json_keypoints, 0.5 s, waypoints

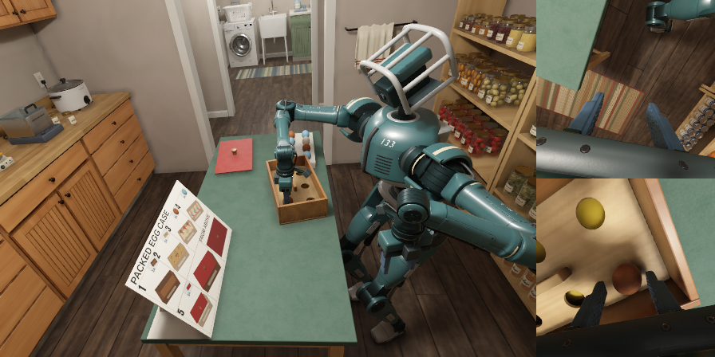R 422 -112 77, 1 0 -100, 40 92 0, 56. L 290 381 179, 0 0 -100, -99 15 0, 60. Base. Camera 685 765 839, -17 -79 -58, -95 29 -10
{"right": {"points": [421.1, -111.9, 197.1, 407.4, -146.8, 77.0, 437.6, -77.6, 77.2]}, "left": {"points": [290.4, 380.8, 299.3, 251.0, 386.6, 179.4, 329.7, 374.4, 179.3]}, "base": [0.0, 0.0, 0.000]}

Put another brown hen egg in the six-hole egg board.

{"right": {"points": [377.0, -184.0, 247.2, 361.0, -218.1, 127.2, 394.1, -150.1, 127.3]}, "left": {"points": [290.1, 380.9, 299.0, 250.7, 386.7, 179.1, 329.3, 374.5, 179.0]}, "base": [-0.1, -0.2, 0.000]}
